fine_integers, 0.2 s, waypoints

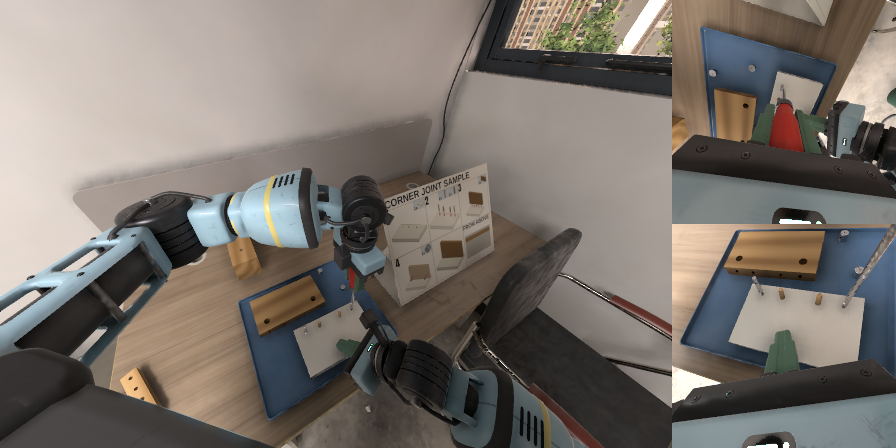R 392 51 37, 30 66 -69, 92 -40 1, 0. L 487 49 158, -1 1 -100, -72 -69 1, 27. Base. Camera 191 19 579, 73 18 -65, 23 -97 0
39226,5110,3736,-21292,-14047,-9248,0,48712,4903,15798,-28877,12353,247,2676,0,0,0

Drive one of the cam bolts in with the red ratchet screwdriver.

39202,4988,2857,-21465,-14108,-9015,0,48810,5117,15705,-30938,4860,217,21,-4,7,1
